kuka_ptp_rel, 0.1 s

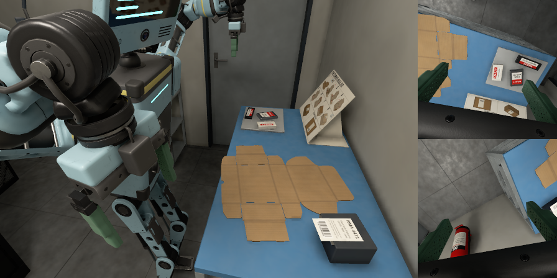R joints 35 121 -5 100 126 -100 26, 269 -518 423, 12 7 -99, 33 94 10, 110. L joints -1 131 34 100 -46 100 -151, 337 365 447, 0 0 -100, 0 100 0, 110. Torso joints 515. Base. Camera 408 -733 672, -16 83 -53, 99 16 -4

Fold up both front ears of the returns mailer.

R: PTP_REL {A1 3.96, A2 -2.06, A3 -4.05, A4 0.45, A5 -1.43, A6 -0.43, A7 -0.76}
L: PTP_REL {A1 0.12, A2 -0.02, A3 0.02, A4 0.02, A5 0.01, A6 0.05, A7 0.03}
